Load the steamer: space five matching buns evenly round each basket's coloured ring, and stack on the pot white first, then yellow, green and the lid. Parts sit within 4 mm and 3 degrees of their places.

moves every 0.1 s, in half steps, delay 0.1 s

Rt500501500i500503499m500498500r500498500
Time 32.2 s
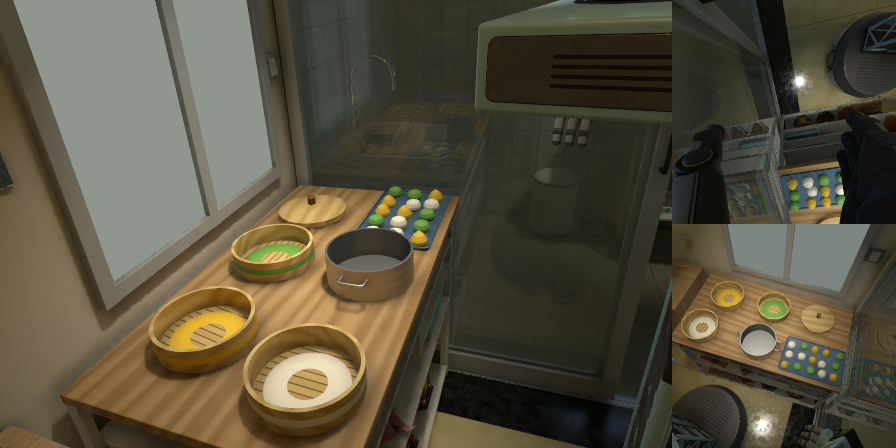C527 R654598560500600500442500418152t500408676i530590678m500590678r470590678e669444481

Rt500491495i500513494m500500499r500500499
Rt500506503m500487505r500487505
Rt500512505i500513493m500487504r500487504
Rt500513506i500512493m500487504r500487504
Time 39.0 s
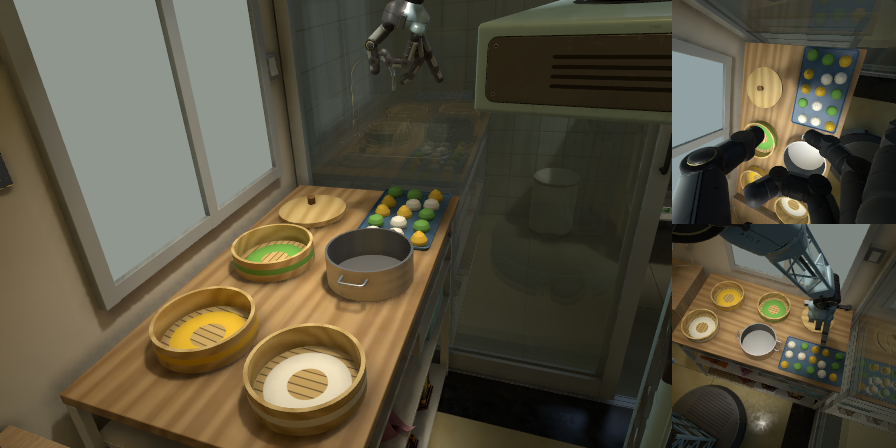C527 R530550565470594517592533479054t500461676i530627655m500538678r470475619e582397485

R495488482498472479500e466490487
R498486486500472480500e468490488
R500486489500476480500e471492487
R501486492499478482500e473494488
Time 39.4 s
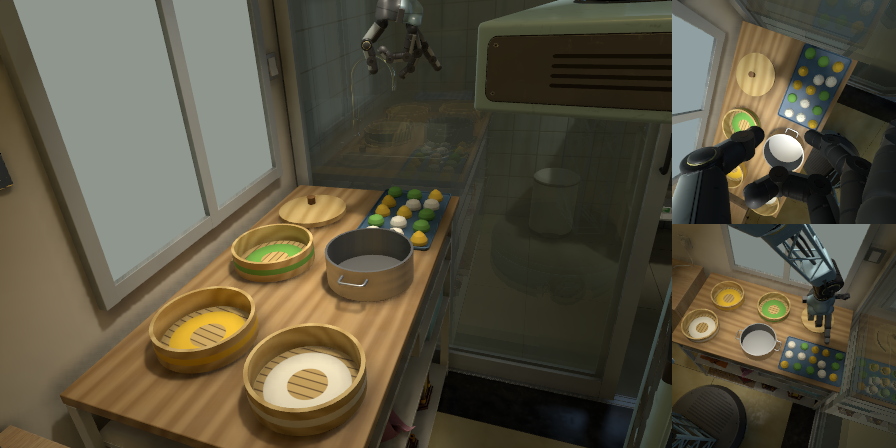C527 R529548561480597512598520498054t500461676i530627655m500538678r470475619e576395483

R503486493499480482500e474494489
R504486495501482483500e476492489
R508486497501484483500e478494490
R507486499500486485500e483496490
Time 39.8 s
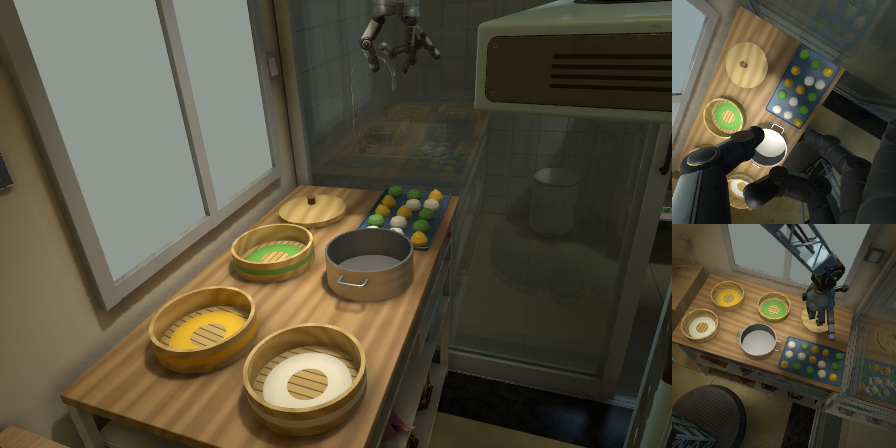C527 R530545560491599510599508511054t500461676i530627655m500538678r470475619e571394480

R506488501501490487500e484496491
R504490500500492489500e485496493
R503492499501492492500e489496495
R502494501501494494500e493498497
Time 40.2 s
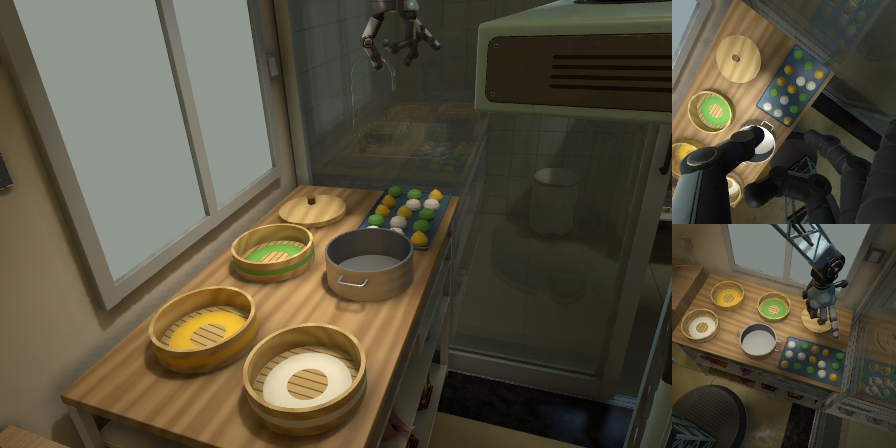C527 R532542560498599510598500519054t500461676i530627655m500538678r470475619e568393478

R502496501501496494500
R502496501
hold
hold
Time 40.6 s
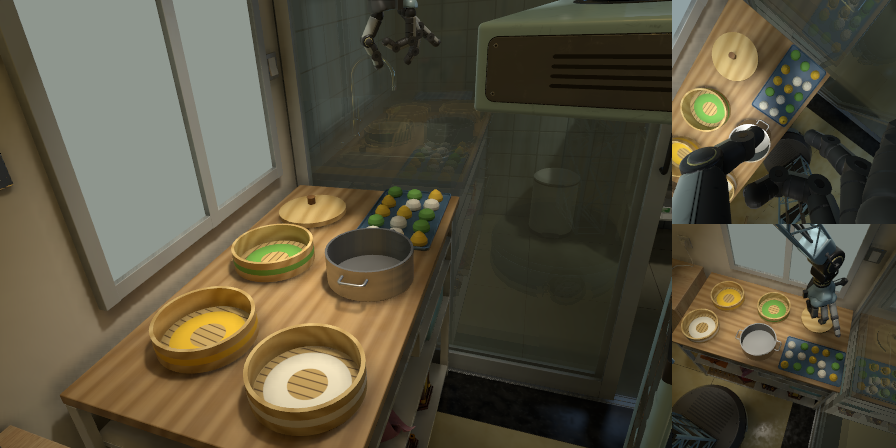C527 R532542560501599511598496521054t500461676i530627655m500538678r470475619e566392478

hold
hold
R500504500
R500510500e504512502
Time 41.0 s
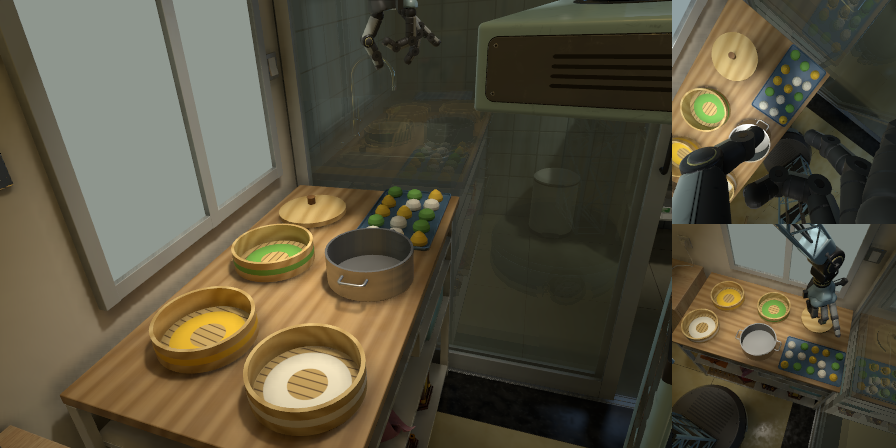C527 R532542560501599511598496521054t500461676i530627655m500538678r470475619e566392478

R500518500e504520500
R500526500e503528499
R500530500e501532498
R501538498e500538500
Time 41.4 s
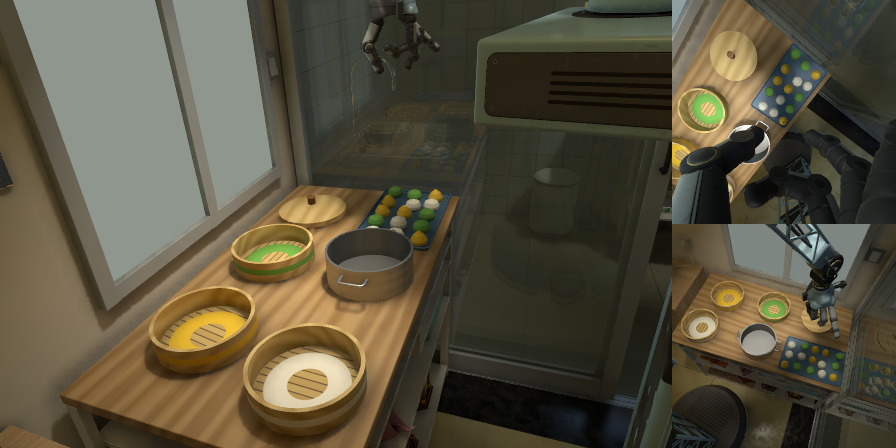C527 R532546560501599511598496521054t500461676i530627655m500538678r470475619e567396478

R500544500e500542500
R500550500e498546504
R500554500e498548505
R500548500e499544502
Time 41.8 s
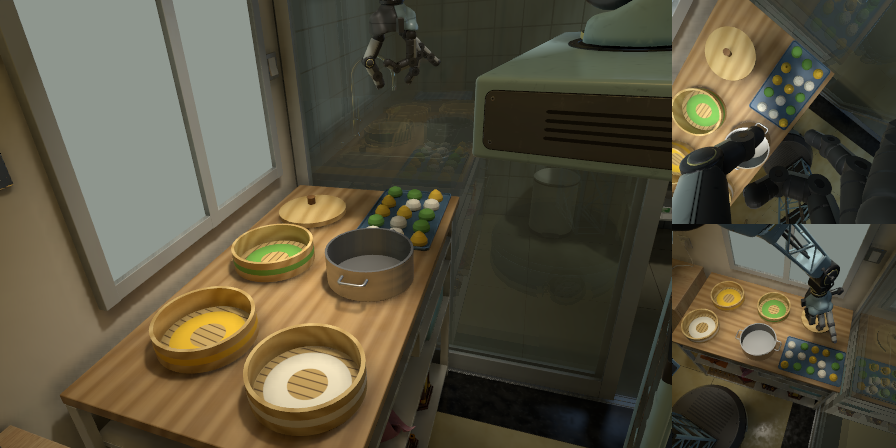C527 R532555560501599511598496521054t500461676i530627655m500538678r470475619e567404478

R500544500e500544500
R500542500e501542498
R501542498e501542498
R500542500e500542500
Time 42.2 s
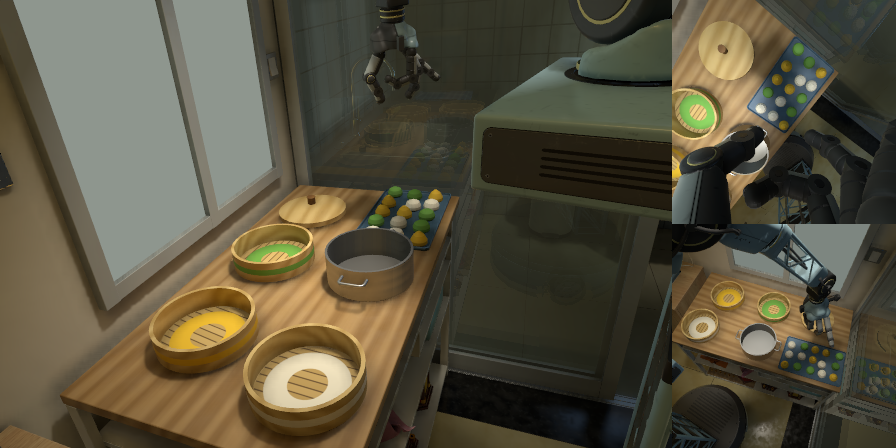C527 R532565560501599511598496521054t500461676i530627655m500538678r470475619e566414479

R500540500e500542500
R498544499e500542500
R498542499e500542500
R500542500e500542500
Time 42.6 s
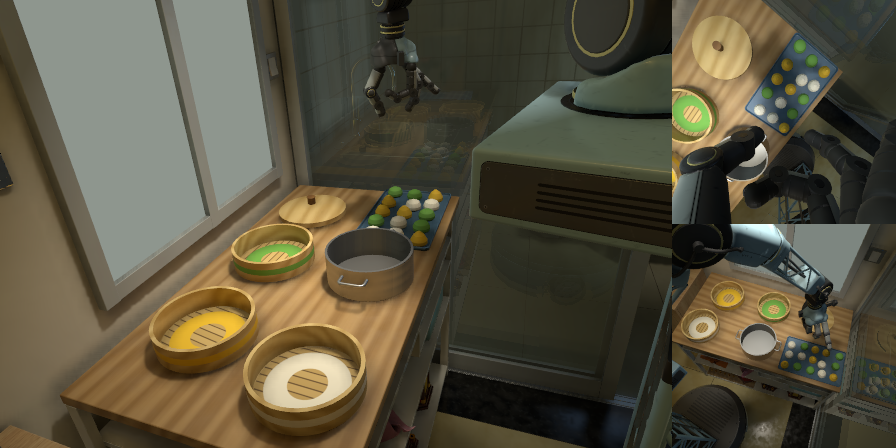C527 R532574560501599511598496521054t500461676i530627655m500538678r470475619e566422479

R500538500e501540498
R501540498e501542498
R500544500e500544500
R500546500e500544500
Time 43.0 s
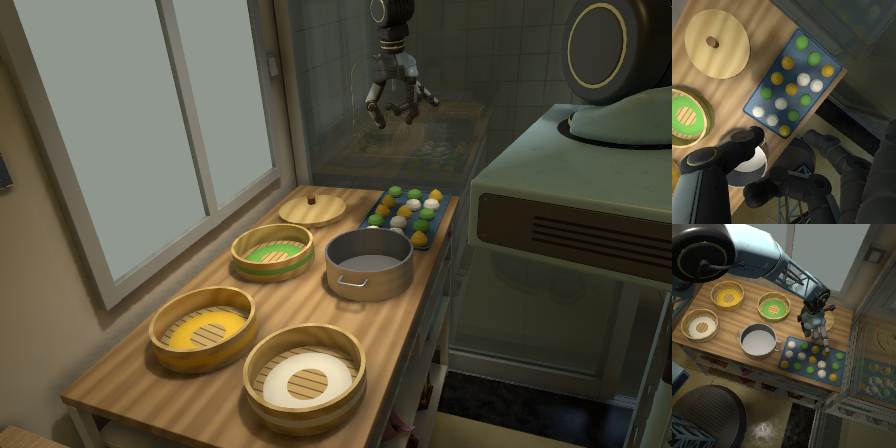C527 R532582560501599511598496521054t500461676i530627655m500538678r470475619e566431479

R500544500e500544500
R500542500e501542498
R500540500e501542498
R500544500e500544500
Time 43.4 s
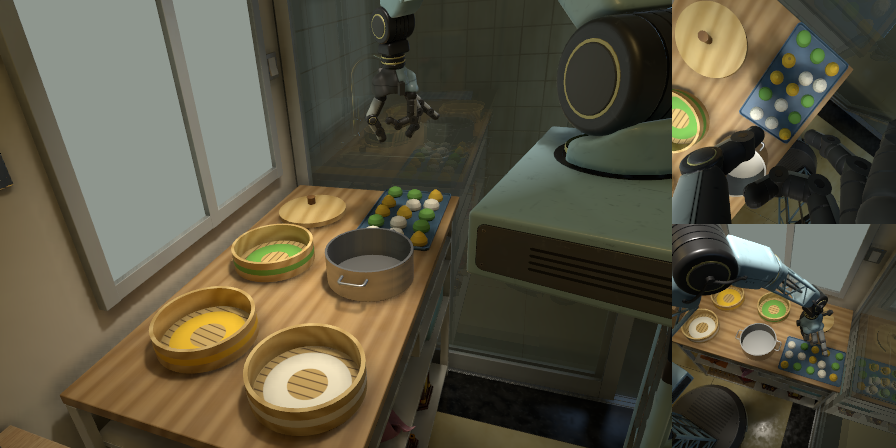C527 R532591560501599511598496521054t500461676i530627655m500538678r470475619e566440479

R500546500e500544500
R501544498e500544500
R500542500e501542498
R500544500e500544500
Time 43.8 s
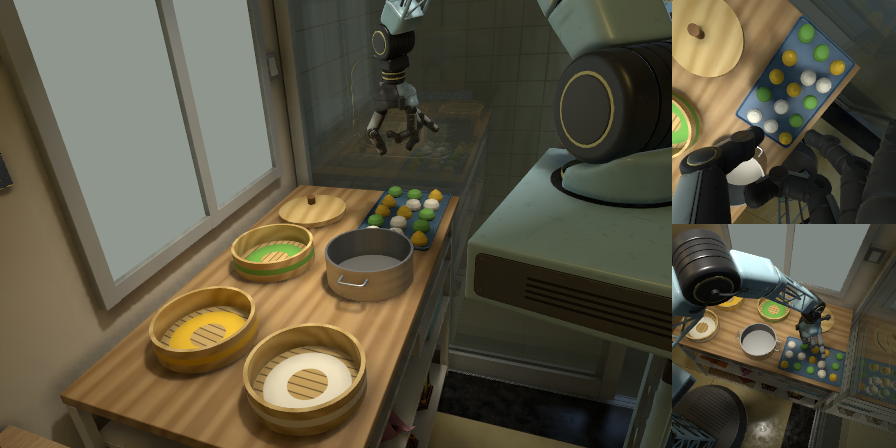C527 R532600560501599511598496521054t500461676i530627655m500538678r470475619e566449479

R500544500e500544500
R500542500e501542498
R500542500e499542497
R500544500e500544500
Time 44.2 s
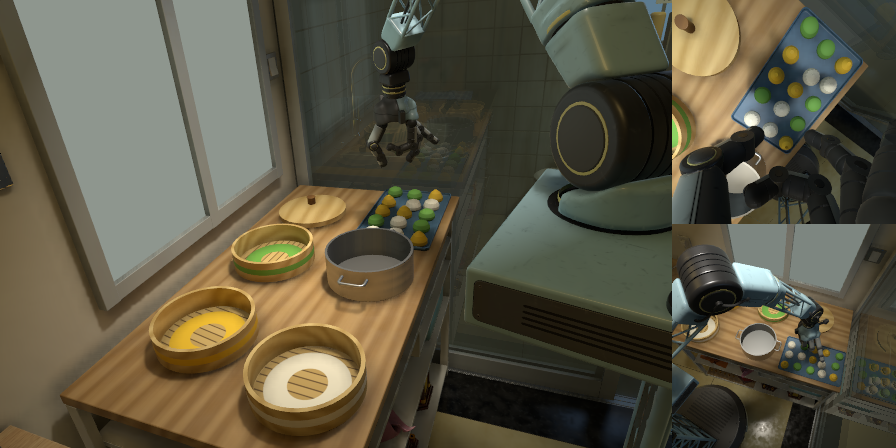C527 R532609560501599511598496521054t500461676i530627655m500538678r470475619e566458479

R500546500e500544500
R500544500e500544500
R501542498e501544498
R500544500e501544498
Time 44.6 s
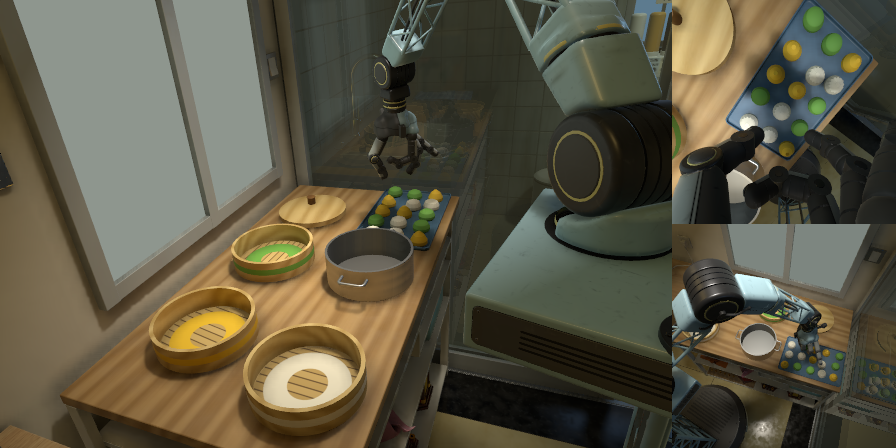C527 R532618560501599511598496521054t500461676i530627655m500538678r470475619e566467479

R500546500e500544500
R500544500e500544500
R498544499e501544498
R500544500e501546498
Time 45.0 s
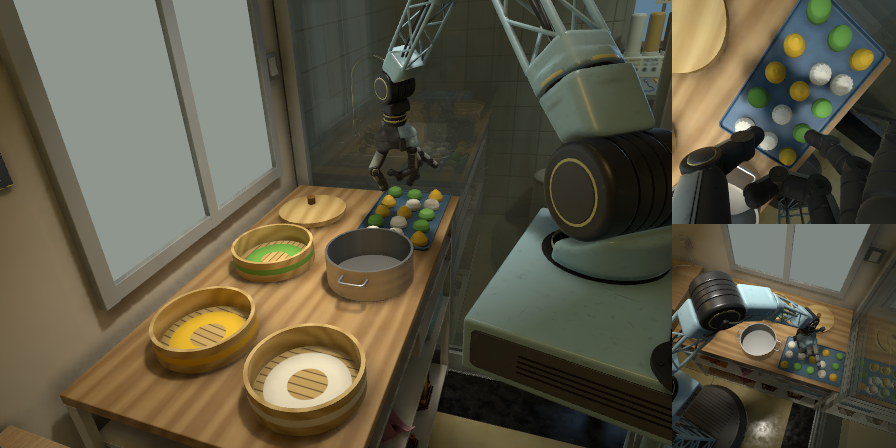C527 R532627560501599511598496521054t500461676i530627655m500538678r470475619e566476479

R500546500e501546498
R500542500e501544498
R501536498e502540496
R500530500e502534495
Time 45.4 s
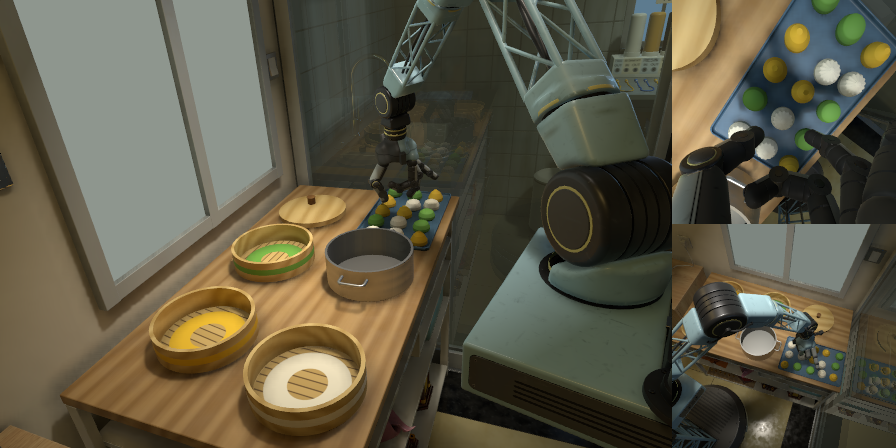C527 R532636560501599511598496521054t500461676i530627655m500538678r470475619e566485478

R500524500e502528496
R500516500e500518500
R500508500e500508500
hold
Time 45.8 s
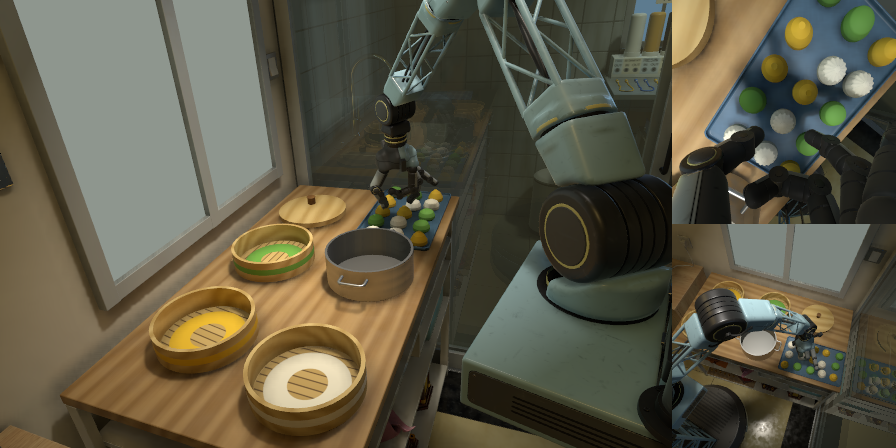C527 R532640560501599511598496521054t500461676i530627655m500538678r470475619e567491478

hold
hold
R503522499i500502498
R503542499
R502562501
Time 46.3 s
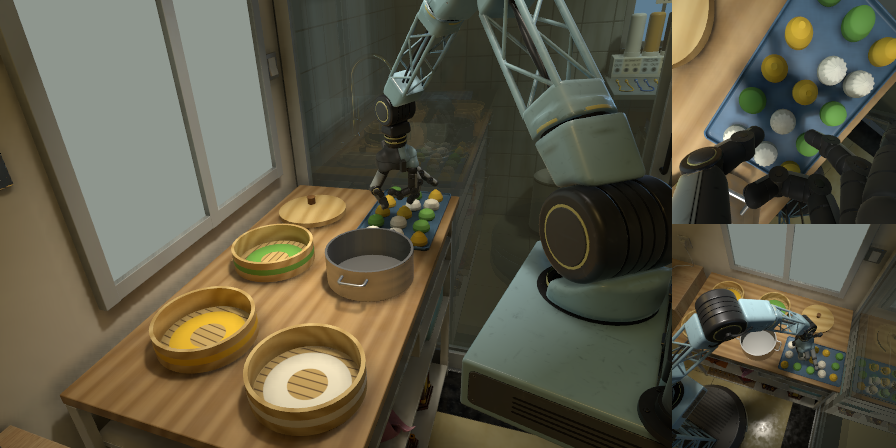C527 R532641560501599511598496521054t500461676i530627655m500538678r470475619e566492478

R501562503
R502552501
R500536500
R501520498
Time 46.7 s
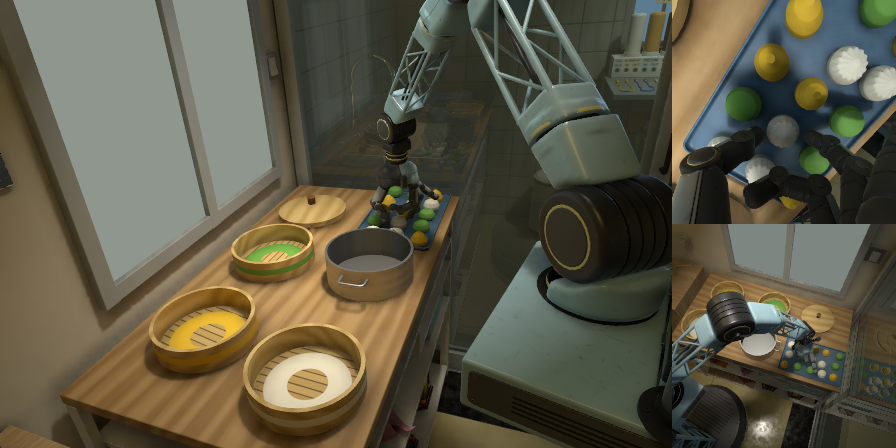C527 R532653561501599511598496521054t500461676i530629653m500538678r470475619e564498484

R501512498
hold
hold
hold
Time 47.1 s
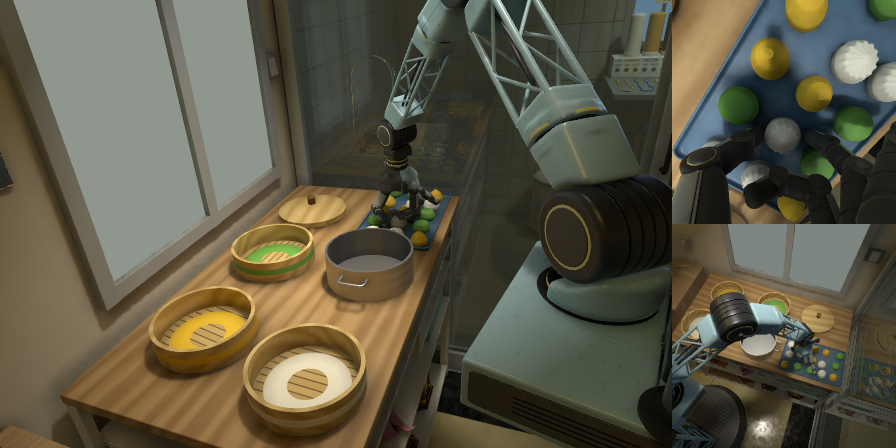C527 R533656560501599511598496521054t500461676i530629653m500538678r470475619e563499485

Rt500504500m500494500
Rm500495500
Rm500495500
Rm500495500
Rt500503499
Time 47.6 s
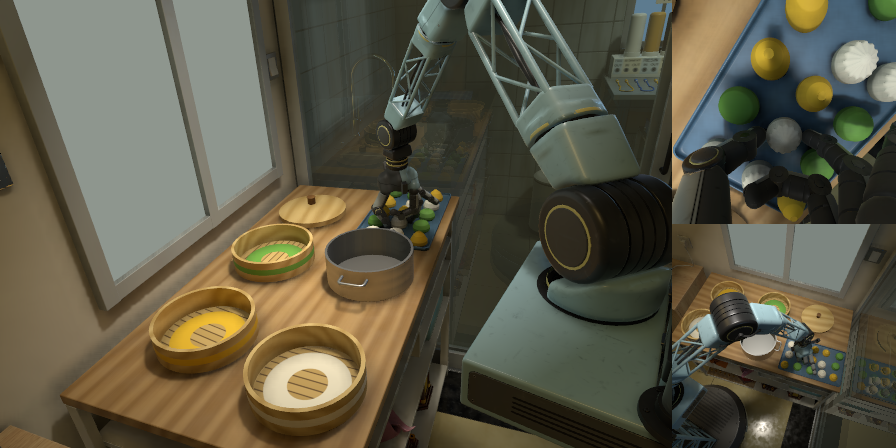C527 R533656560501599511598496521047t500464676i530629653m500534679r470475619e563499485

Rt500504499
Rt500506499
Rt500506499
Rt500507499
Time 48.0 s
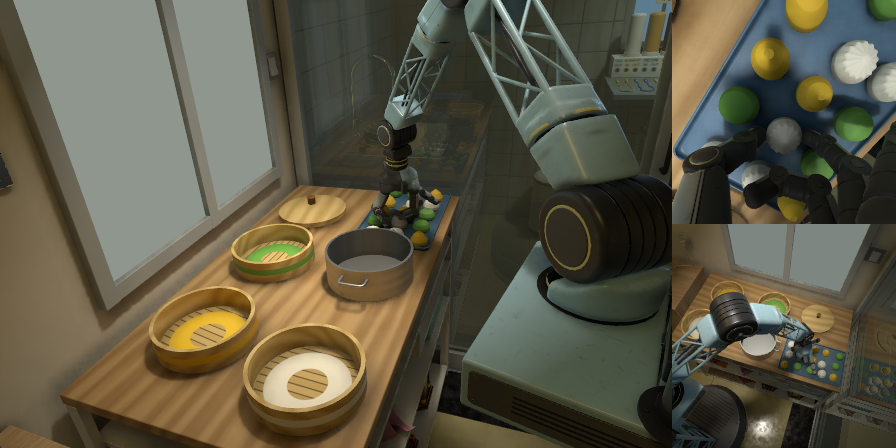C527 R533656560501599511598496521046t500465676i530629653m500534679r470475619e563499485

hold
hold
R500478500
R499452497
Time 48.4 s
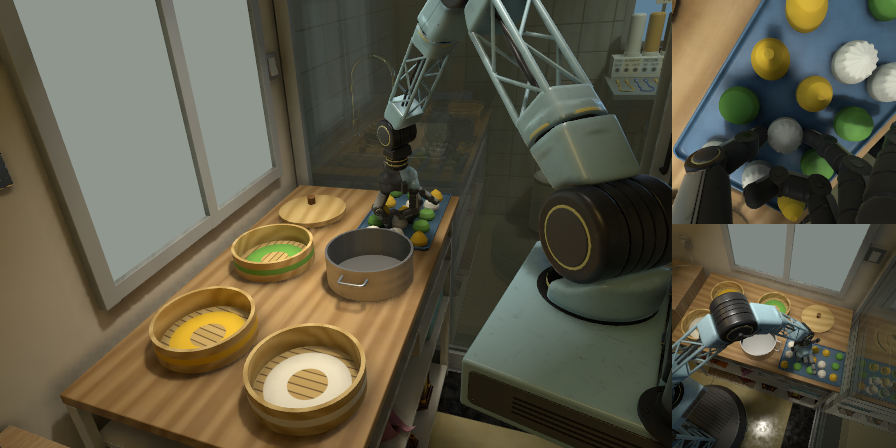C527 R533656560501599511598496521045t500467676i530629653m500535679r470475619e563499485

R493422486499498502500e522454461
R485408469499496502500e522444446
R475410447500496500500e512438433
R465424427500494500500
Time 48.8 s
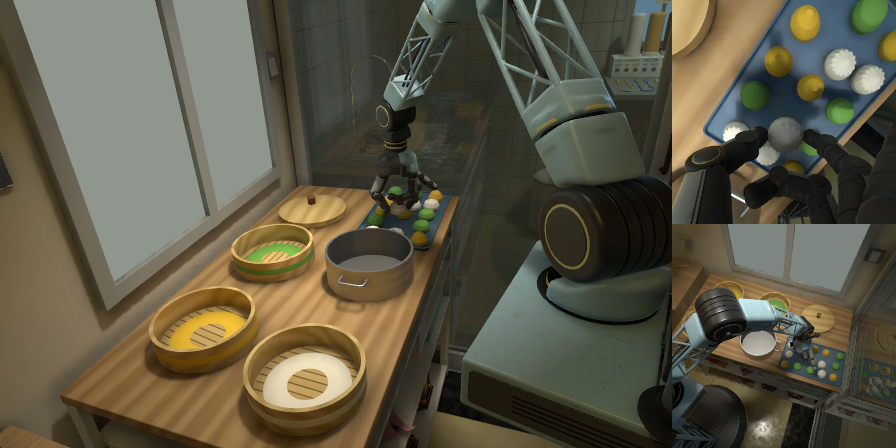C527 R531640557500599511597497523045t500467676i530629653m500536679r470475619e566491478

R458442411
R455456405498494499500
R451470399498494499500
R452480397498494499500e487466440
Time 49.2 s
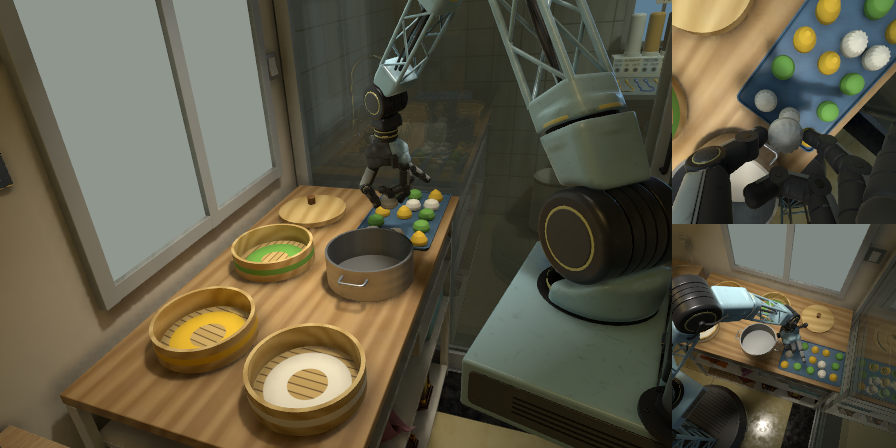C527 R522629539500599512596497526045t500467676i530629653m500536679r470475619e565480462

R452488396498496499500e488470444
R452492397498496499500e486474448
R450496397500494500500
R450498397500494500500
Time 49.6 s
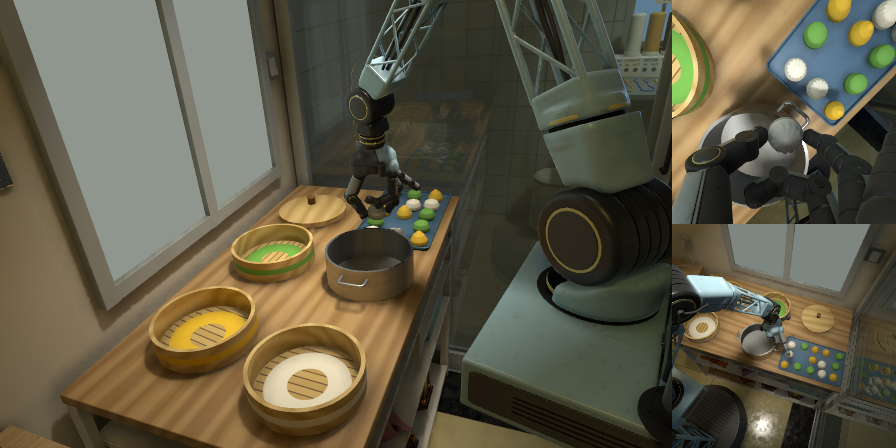C527 R513627518500599512596496529045t500467676i530629653m500536679r470475619e562473450

R451500395497494501500
R450500397497496501500
R452500397498496499500
R451500395498494499500e487488459
